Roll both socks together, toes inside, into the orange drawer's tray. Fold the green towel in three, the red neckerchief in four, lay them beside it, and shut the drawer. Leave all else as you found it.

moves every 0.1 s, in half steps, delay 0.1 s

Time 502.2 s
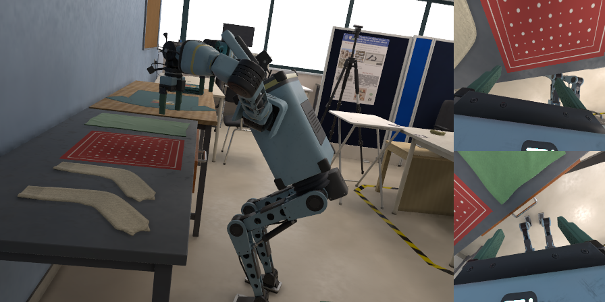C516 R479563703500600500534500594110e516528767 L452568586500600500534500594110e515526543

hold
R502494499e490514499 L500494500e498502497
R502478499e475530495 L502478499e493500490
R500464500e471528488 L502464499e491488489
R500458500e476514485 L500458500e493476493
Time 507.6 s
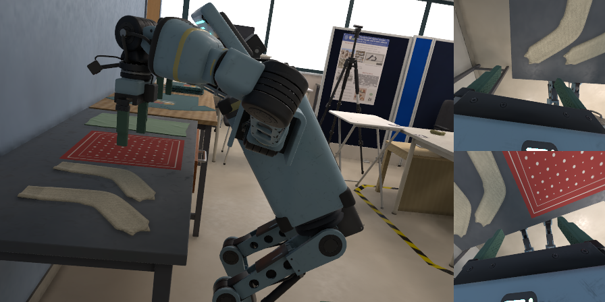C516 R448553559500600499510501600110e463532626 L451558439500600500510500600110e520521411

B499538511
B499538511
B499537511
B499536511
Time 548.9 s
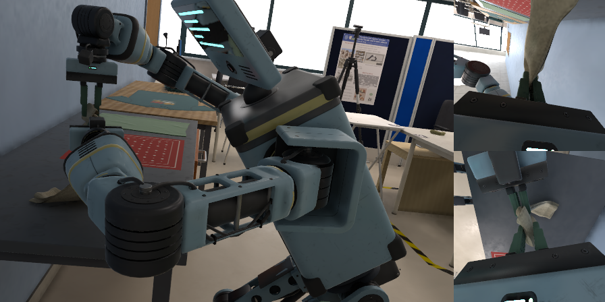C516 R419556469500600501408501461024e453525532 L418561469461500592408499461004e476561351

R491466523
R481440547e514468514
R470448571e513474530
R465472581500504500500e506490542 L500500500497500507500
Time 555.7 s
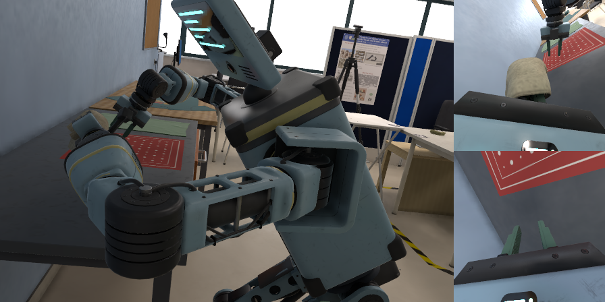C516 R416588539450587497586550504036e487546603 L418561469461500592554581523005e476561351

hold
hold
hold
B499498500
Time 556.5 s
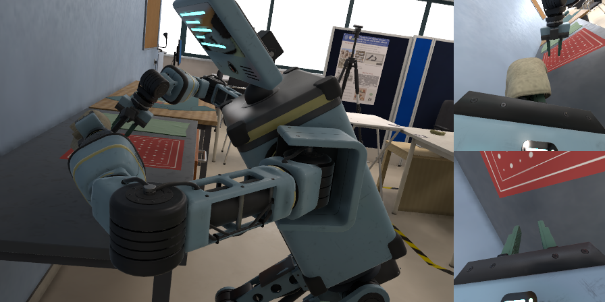C516 R417588541450587497586550504036e488546604 L420561471461500592554581523005e477561353

B490487500
B488486499
B487484499
B486481500
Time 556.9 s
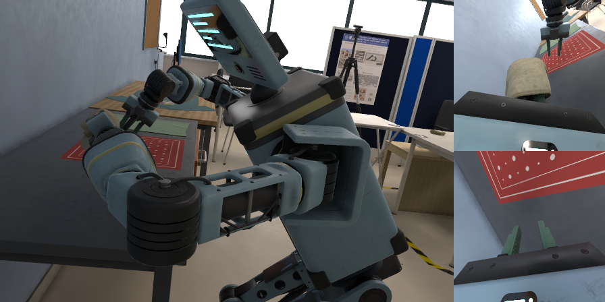C516 R421588547450587498586550504036e492546610 L424561478461500592554581523005e481561358

B484479500
B482477499
B481476499
B480474500
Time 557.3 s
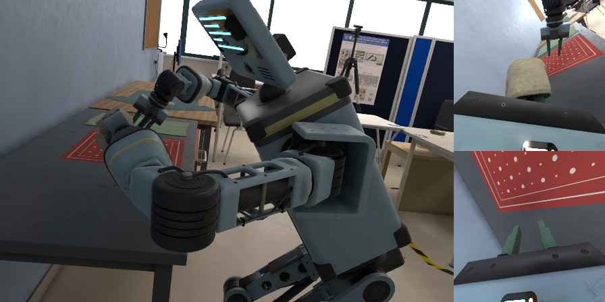C516 R428588557450587498586550504036e498546620 L431561488461500592554581523005e487561368

B479472500
B478471500
B476469499
B475467499
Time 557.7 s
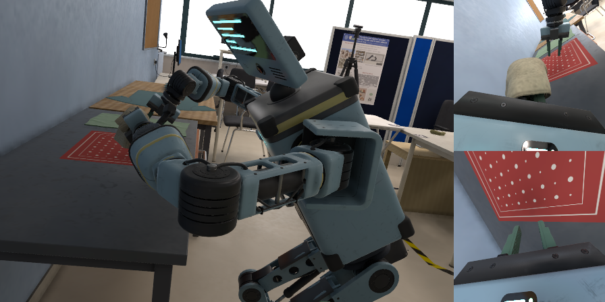C516 R437588570450587498586550504036e507546632 L439561501461500592554581523005e496561381

L501498502 B474467499
B473466500
B472464500
B472463499
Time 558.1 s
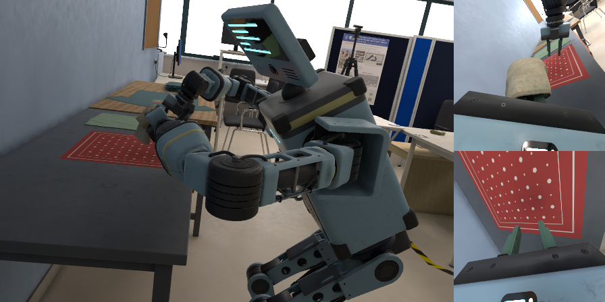C516 R448588586450587498586550503036e518546648 L450561516461500592554581523005e506561396

B472463499
B471462499
B470461499
B470461499
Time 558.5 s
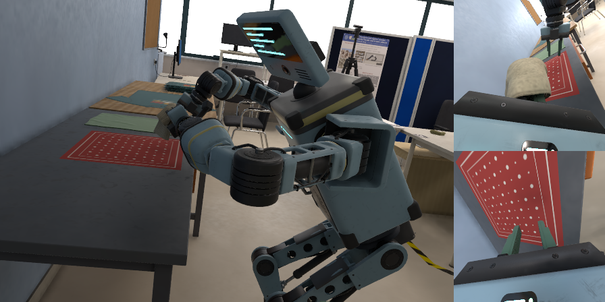C516 R460588604450587498586550503036e530546665 L462561534461500592554581522005e517561414

B469460499
B469460500
B469460500
B469460499
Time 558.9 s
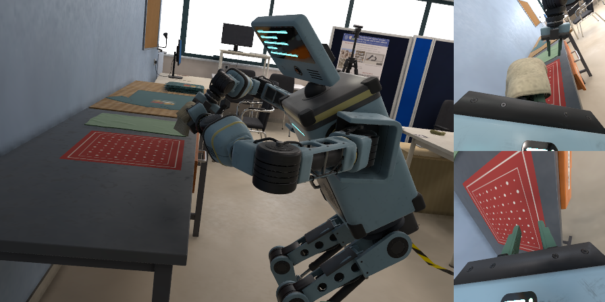C516 R473588622450587498586550503036e543546683 L475561553462500592554581522005e530561432

B470461499
B470460499
B469460499
B470461499
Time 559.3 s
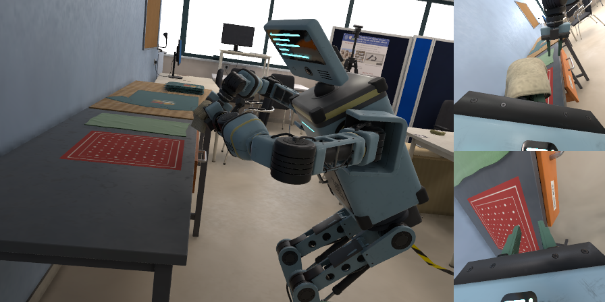C516 R485588641450587498586550503036e556546702 L487561571462500592555581522005e542561450

B471462499
B471463500
B472464500
B472464499
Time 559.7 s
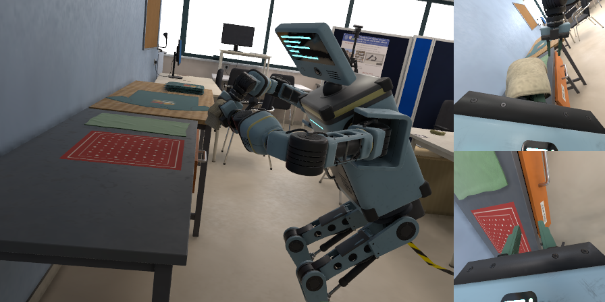C516 R498588658450587498587550503036e568546719 L499561589462500592555581522005e554561468

B474466499
B474466499
B475468500
B476469500
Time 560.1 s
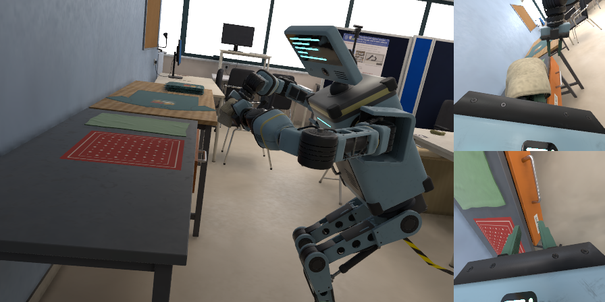C516 R509588675450587498587550502036e580546735 L510561605462500593555581522005e565561484

B478471499
B479473499
B480475500
B482476500
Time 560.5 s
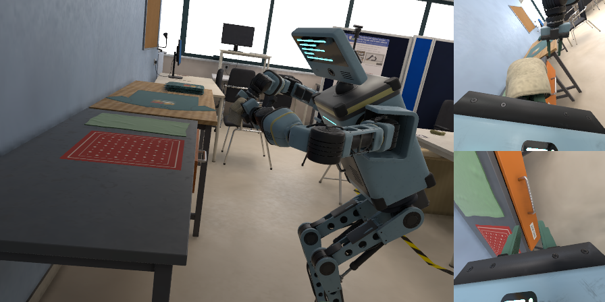C516 R518588688450587498586550502036e590546749 L520561618462500593555581522005e574561498

B483477499
B484479499
B486481500
B487484500
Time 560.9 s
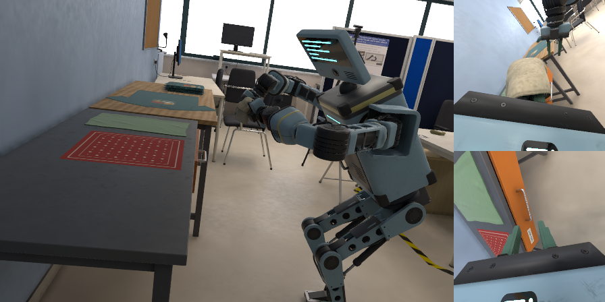C516 R525588698450587498586550502036e597546760 L527561629463500593555581522005e581561508

B489486500
B490488500
B492490500
B494492499
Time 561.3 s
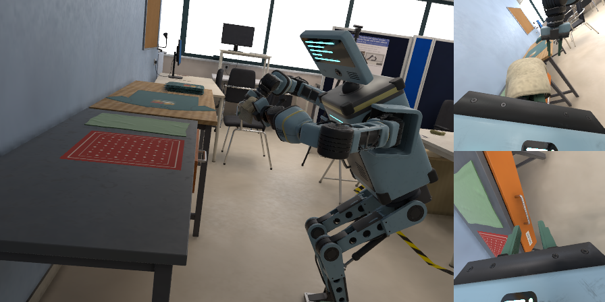C516 R530588704450587498586550502036e602546766 L531561635462500593555581522005e586561515

B496494500
B497496500
hold
hold
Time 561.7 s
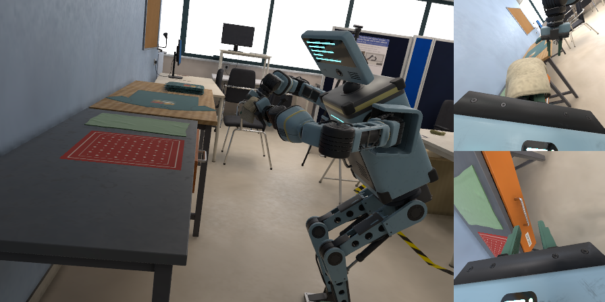C516 R532588707450587498586550502036e604546769 L533561637463500593555581522005e588561518

hold
hold
hold
hold
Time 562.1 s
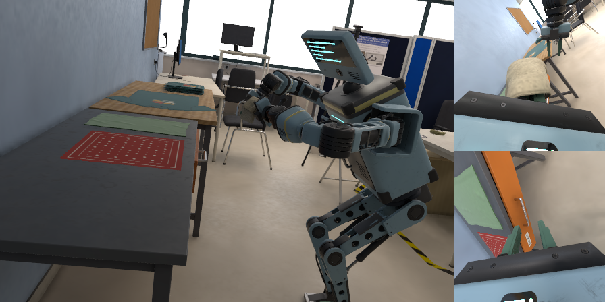C516 R532588707450587498586550502036e604546769 L533561637463500593555581522005e588561518

hold
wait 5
R476528482
R454554464499500503500
R443566459501500504500
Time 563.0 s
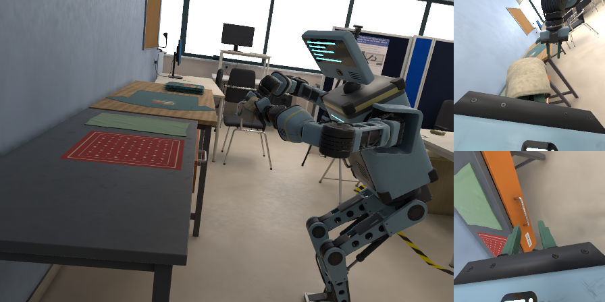C516 R528592704450586498586550502036e602546768 L533561637463500593555581522005e588561518

R446566462501500504500
R445568465501498504500e455518465
R444570467499498506500
R445568472499500506500
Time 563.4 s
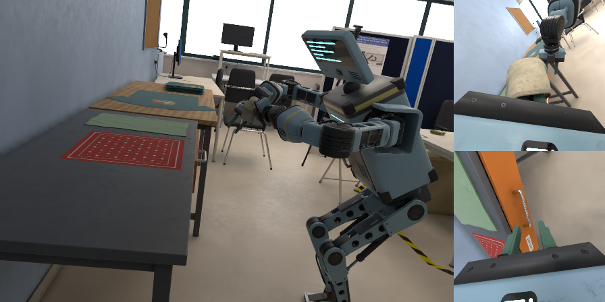C516 R516607696447585498585553503036e590551760 L533561637463500593555581522005e588561518

R446572476501500504500
R443572480501500504500e463532460
R443572483499500506500e469532461
R443574487499498506500e470538460
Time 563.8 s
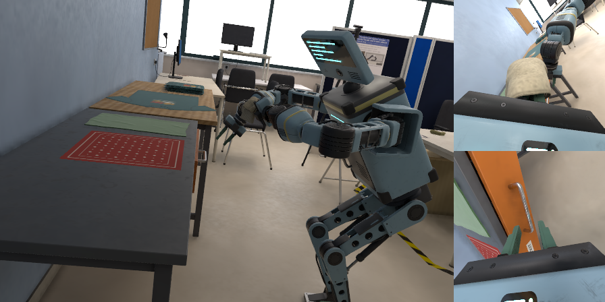C516 R504622691445583498583555503036e582557751 L533561637463500593555581522005e588561518

R447570492499498506500e474538462
R459556496
R472536497
R480526499501500502500
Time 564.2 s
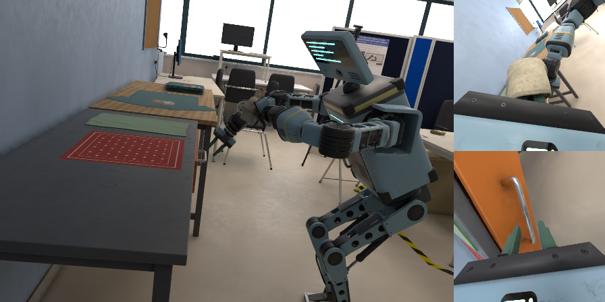C516 R494636689443582497582557503036e576565743 L533561637463500593555581522005e588561518

R481526501
R479526502
R481526501
R490516499
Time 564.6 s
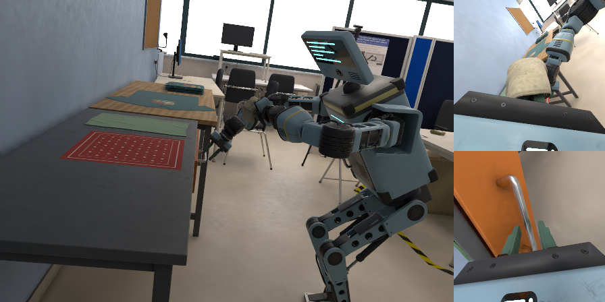C516 R490642690443582498582557503036e574569739 L533561637463500593555581522005e588561518

hold
hold
R500500500500500500464
hold
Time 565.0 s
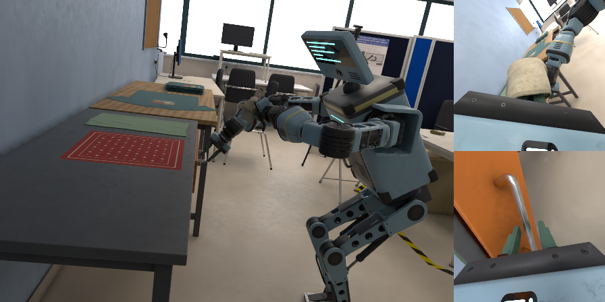C516 R489643689443582498582557503036e574570738 L533561637463500593555581522005e588561518

hold
hold
hold
hold
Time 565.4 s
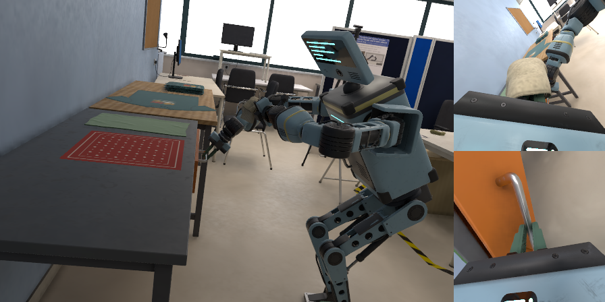C516 R489643689442582498582558504014e574570738 L533561637463500593555581522005e588561518

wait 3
R522504500
R544506502e515494526
R572506503499502491500e518486534
R592508504499502484500
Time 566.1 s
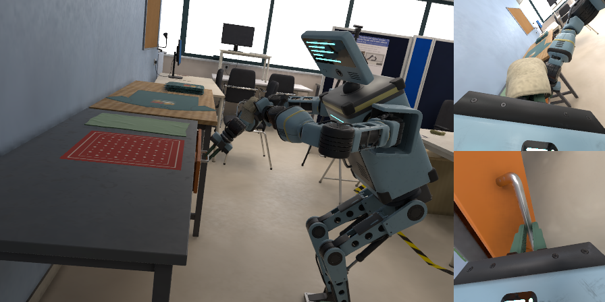C516 R493643690442581498581558505014e575569741 L533561637463500593555581522005e588561518

R603508503498502482500
R603510503497502481500e528492539
R603510503498502479500e525488534
R603512503498504479500e527496533
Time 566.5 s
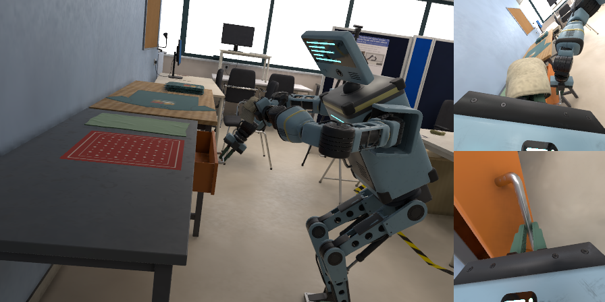C516 R513642691450587499587550505014e581567750 L533561637463500593555581522005e588561518

R605512502497504481500e528502532
R605514502497502481500e527500530
R607514501497502478500e525500527
R607516501497504478500e524504522
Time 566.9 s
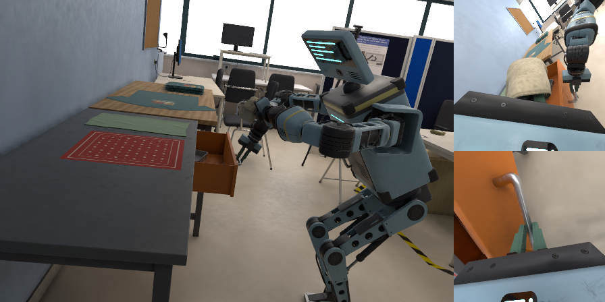C516 R534642692460592500592540506014e587565757 L533561637463500593555581522005e588561518

R605516499495504479500e524502522
R608516500495504479500
R608516500497504478500
R604516497498502479500e528526520
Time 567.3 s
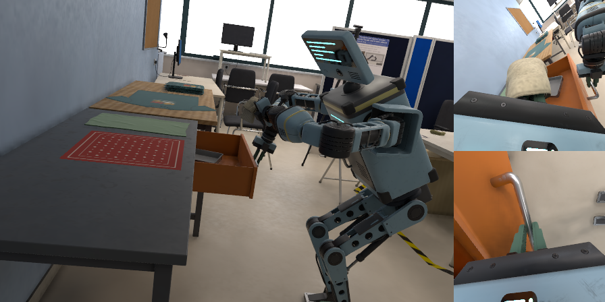C516 R555642693472596500596528505014e593565762 L533561637463500593555581522005e588561518

R584516496498502482500e526532517
R562516495497504485500e518530509
R534516494496504491500
hold
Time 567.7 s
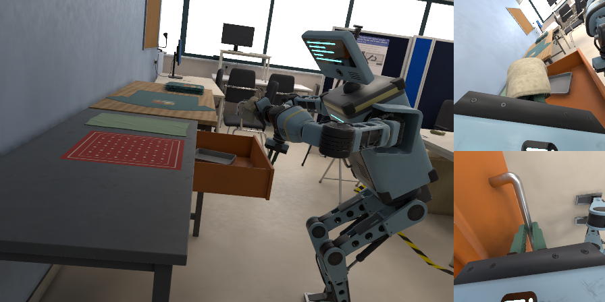C516 R572642694482598501598518505014e598569765 L533561637463500593555581522005e588561518

R507516493
hold
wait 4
R507514493497504488520
R509512492497504481500
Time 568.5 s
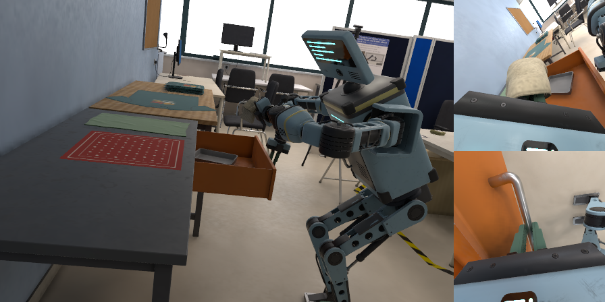C516 R574642694483599501598517505014e599570766 L533561637463500593555581522005e588561518

R504504495498502482500
R503486501499502484500
R500454500499502481500
R496424501501500480507
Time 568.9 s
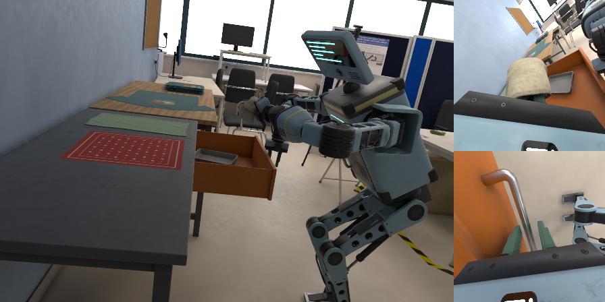C516 R575641693497600500600503504034e597569764 L533561637463500593555581522005e588561518

R489408502501496487500e494452502
R481402503499492496506
R469400501500492500500
R460402498499492503508
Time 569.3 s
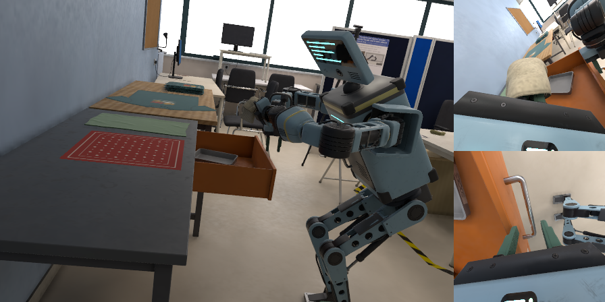C516 R572621693505600500600495508047e596560765 L533561637463500593555581522005e588561518

R457406493498490501500
R453408491500490500506
R449412486501492502500e471456471
R447416482501492502507
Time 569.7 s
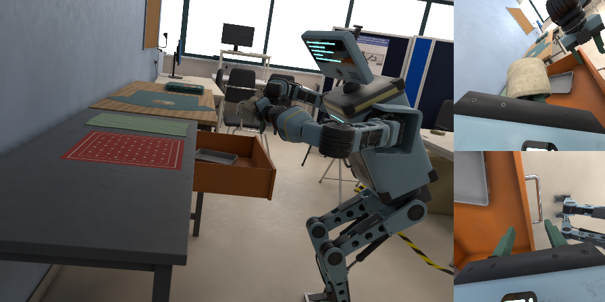C516 R562600692504600500599496515060e592552762 L533561637463500593555581522005e588561518

R442416479499490503500
R442418474498490501506
R441420470501492502500
R440426468501492502507
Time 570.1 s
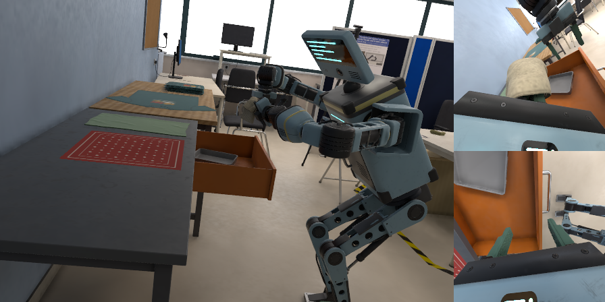C516 R549582687503600500598497521073e585544753 L533561637463500593555581522005e588561518

R440426461499490503500e468454437
R441430455499490503507e474442433
R442432450499492503500e476442425
R445434443499492503506
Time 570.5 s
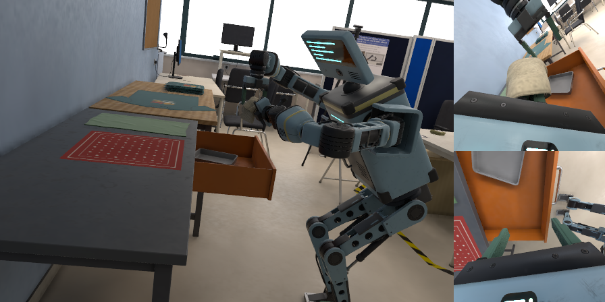C516 R535566678502600500596498528087e578534740 L533561637463500593555581522005e588561518

R454444432499492503500
R465452420499492503507
R485466409499490503500
R502482410501490502500
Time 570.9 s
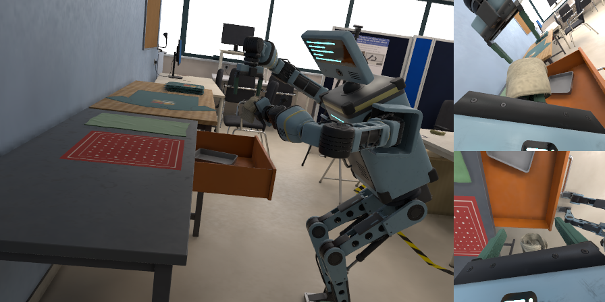C516 R526554662501600500594499534100e572525720 L533561637463500593555581522005e588561518

R505494443
hold
hold
R501502502
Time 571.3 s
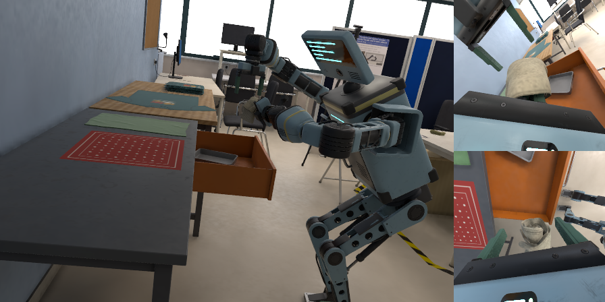C516 R527552652501600500593499537100e571524708 L533561637463500593555581522005e588561518

hold
hold
hold
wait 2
R510510479e503494493
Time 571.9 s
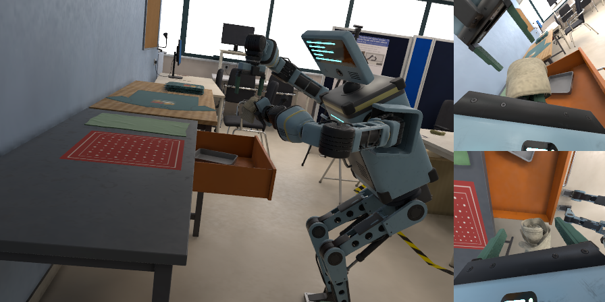C516 R527553652501600500593499537100e571524709 L533561637463500593555581522005e588561518

R521524459e499500488
R521540459
R515552473
R507560486
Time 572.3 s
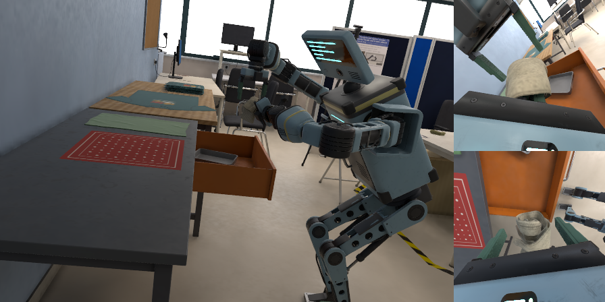C516 R530559645500600500593499537100e570524707 L533561637463500593555581522005e588561518

R503558493
R501536497
hold
hold
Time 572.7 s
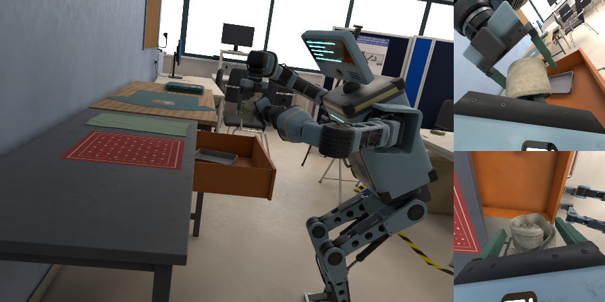C516 R531569644500600500593500537100e568530708 L533561637463500593555581522005e588561518

R502498499500500500460
R500500500500500500460
R500500500500500500460
R500500500500500500460
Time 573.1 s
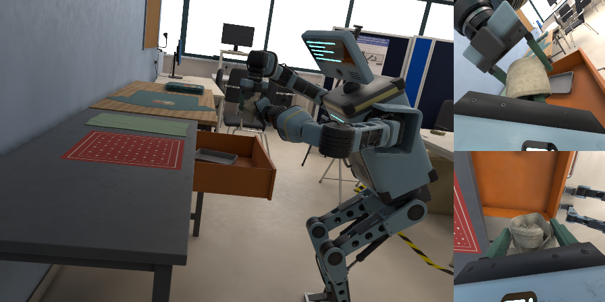C516 R531569644500600500593500537075e568530708 L533561637463500593555581522005e588561518

R500500500500500500460
R500500500500500500490
R499500498498500501490
R499500498498500501490
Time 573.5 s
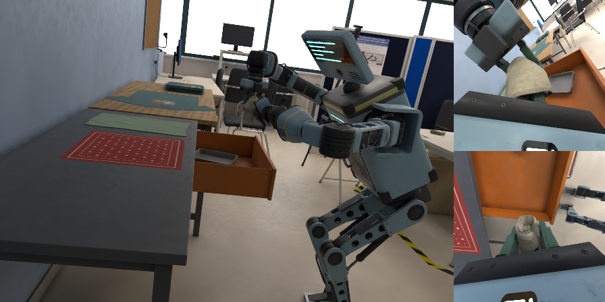C516 R531569644500600500593500538041e568530708 L533561637462500593555581522005e588561518

R499500498500500500490
R499498498500502500490
R498498497500502500490
R498498497498500501490
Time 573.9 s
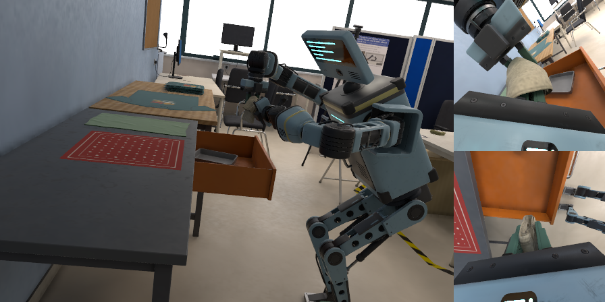C516 R532569644500600500593499537021e568530709 L532561636461500592554581522005e588562517

R498500497498500501490
R498500497500500500490
R499500496500500500491
R499498496500502500492
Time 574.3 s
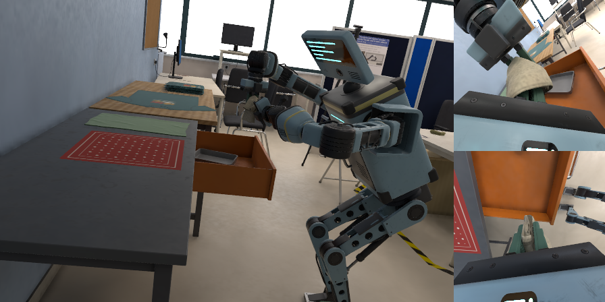C516 R531569644500600500593500538016e568530709 L532561636461500592555581523005e588562517

R499498496500502500492
hold
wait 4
R498500497 L504500507500502500510
L504500507500502500505
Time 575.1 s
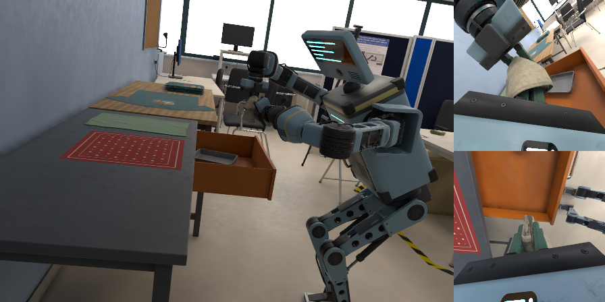C516 R532569644500600501593500538016e568530709 L532561636461500592555581523005e588562517

R497500499499500498493
R498500504500500500493 L503500505498502501497
R490500524500502500493
R481498544 L503500505500502500503
